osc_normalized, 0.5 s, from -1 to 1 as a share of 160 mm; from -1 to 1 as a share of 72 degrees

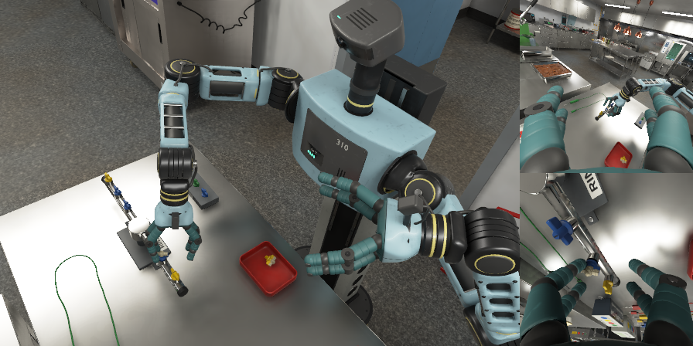R 531 -59 964, 26 26 -93, -89 43 -13, 56, tips 20 -34 131, 19 38 131, -19 38 131, -19 -38 131. L 413 231 1291, 60 -78 -19, -74 -63 24, 112, tips 19 66 131, 19 -66 131, -19 -66 131, -19 66 131. Base. Camera 723 439 1738, -47 -53 -70, -79 61 6

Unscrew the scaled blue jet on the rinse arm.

[0.048, 0.097, 0.090, -0.003, -0.003, -0.039, -0.13, -0.007, -0.015, 0.000, 0.000, 0.000, 0.000, 0.000, 0.000, 0.000, 0.000, 0.000, 0.000, 0.003, 0.000, -0.001, 0.000, 0.000, 0.000, -1.00, 0.000, 0.000, 0.000, 0.000, 0.000, 0.000, 0.000, 0.000, 0.000, 0.000, 0.000, 0.000, 0.000, 0.000, 0.000]
